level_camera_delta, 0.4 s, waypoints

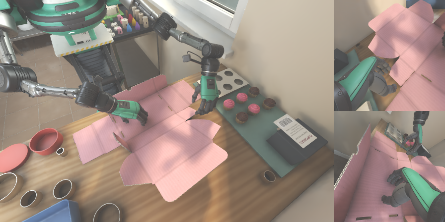R -140 529 342, 1 100 -1, 97 -1 24, 45, tips 15 17 125, 21 76 125, 4 77 125, -13 77 122, -28 79 109. L 121 503 392, -26 96 2, -21 -8 98, 44, tips 15 -18 124, 19 -79 125, 4 -76 125, -13 -77 122, -27 -79 109. Base. Camera 1397, 0 81 59, 100 0 0

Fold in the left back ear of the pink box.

R499513500501500499487t499505499i500500500m500500500r500500500 L478485523499501496499t500502500i501505500m500500500r500500500l500500500 B500500500
